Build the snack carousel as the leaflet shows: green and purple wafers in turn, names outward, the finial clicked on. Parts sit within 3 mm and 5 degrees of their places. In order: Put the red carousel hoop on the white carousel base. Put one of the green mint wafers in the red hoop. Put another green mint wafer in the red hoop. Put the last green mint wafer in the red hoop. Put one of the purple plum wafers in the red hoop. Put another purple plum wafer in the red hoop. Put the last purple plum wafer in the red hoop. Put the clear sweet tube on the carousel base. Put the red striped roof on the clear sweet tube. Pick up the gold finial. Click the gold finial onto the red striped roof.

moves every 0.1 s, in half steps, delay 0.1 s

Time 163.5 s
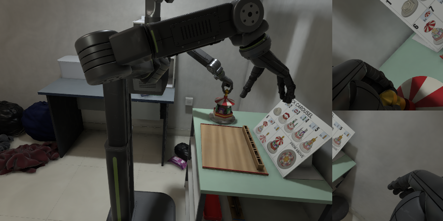C527 R563550375500600500600500496081t513490603i518589604m503590605r489590602l476588586e469528362 L606631583508599507400508505010t513474604i520450605m506452606r492464547l482465543e519556611

hold
hold
hold
hold
L497506499502500499500
L497510499
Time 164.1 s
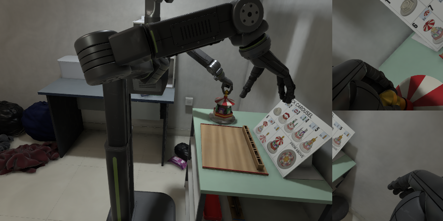C527 R563550375500600500600500496081t513490603i518589604m503590605r489590602l476588586e469528362 L606632583509599508400508505010t513475604i520451605m506452605r492464547l482465543e519556611

L497516499
L496520501
L496520501e508502497
L497518502e506498498
L498510501t502485496m499508497
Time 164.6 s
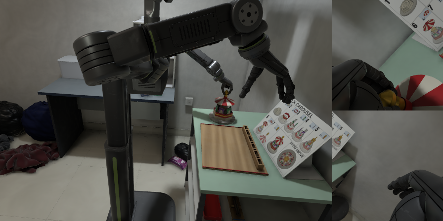C527 R562550375500600500600500496081t513490603i518589604m503590605r489590602l476588586e469528362 L606632583510599508401509505011t512475604i520451605m506452605r492464547l482465543e520556611

L498502504
L497496502
L499492503
L498490501
hold
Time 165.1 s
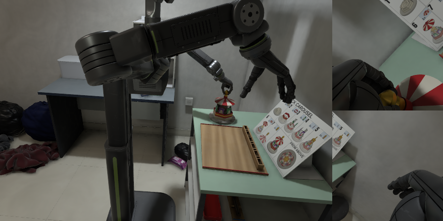C527 R563550375500600500600500496081t513490603i518589604m503590605r489590602l476588586e470528362 L606632583509599508400508505010t513474604i520451605m505452606r492464547l482465543e519555611

hold
hold
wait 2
L497502499
L497504499
L496504501
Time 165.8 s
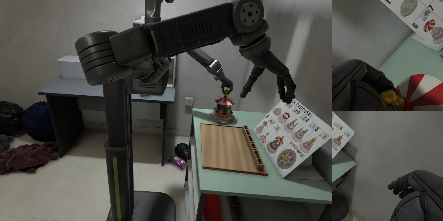C527 R563550375500600500600500496081t513490603i518589604m503590605r489590602l476588586e469528362 L606631583509599508400508505010t513474604i520451605m505452606r492464547l482465543e519555611

Lt500487496m500509496
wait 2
Lt500490497i499505498m500506496
Lt500496499i499502499m500502499
Lt500501500i500499500m500499500
Lt500501500i500499500
Lt500502500i500498500m500498500
Lt500502500i500498500m500498500
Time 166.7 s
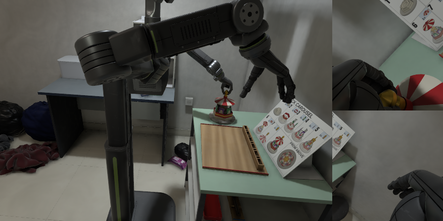C527 R563550375500600500600500496081t513490603i518589604m503590605r489590602l476588586e469528362 L606632583509599508400508505014t513476604i520448605m505451606r492464547l482465543e519555611

Lt500506500i500494500m500493500r500501501l500501501
Lt500511500i500487500m499485499r500502503
Lt500515500i500484500m500482499r500501505l500501503
Lt500514500i499486500m500484499r500501504l501502504
Lt500507500m500491500l501501505
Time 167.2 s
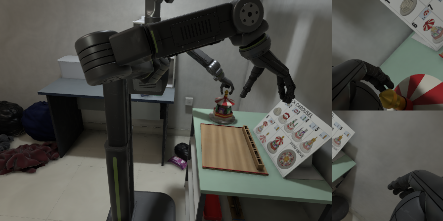C527 R563550375500600500600500496081t513490603i518589604m503590605r489590602l476588586e469528362 L606632583509599508400508505047t512491604i520432605m505431605r492466551l482466546e519555611

Lr500500502
Li500499500r500500502l500500503
hold
Lr500500502
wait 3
L500496500
L498480501
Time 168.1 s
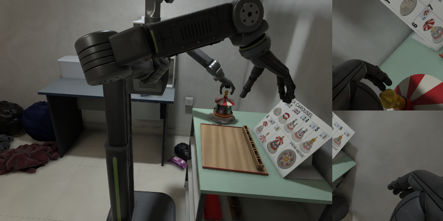C527 R563550375500600500600500496081t513490603i518589604m503590605r489590602l476588586e469528362 L606632583509599508400508505053t512493604i520428605m505428605r492466555l482467550e519555611

L501460502
L508440509
L523432521
L549434542
L572442558
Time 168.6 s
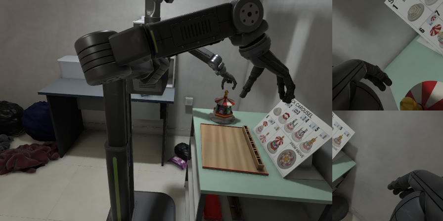C527 R563550375500600500600500496081t513490603i518589604m503590605r489590602l476588586e469528362 L610621586509599508400508505053t512493604i520428605m505428605r492466555l482467550e518553612

L590452570
L594460572
L578478563e560492475
L558494548e553496475
L532502527
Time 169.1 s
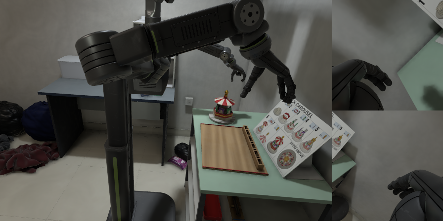C527 R563550375500600500600500496081t513490603i518589604m503590605r489590602l476588586e469528362 L628614600508599507400508506053t512493604i520428605m505428605r492466555l482467550e529551607

L513502513
hold
hold
hold
L497500499
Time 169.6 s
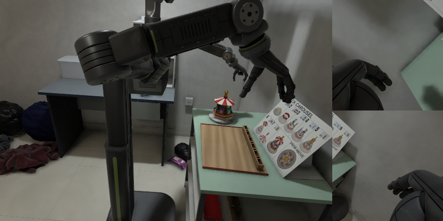C527 R563550375500600500600500496081t513490603i518589604m503590605r489590602l476588586e469528362 L630614602509599508400508505053t512493604i520428605m505428605r492466555l482467550e531551606

hold
hold
hold
hold
hold
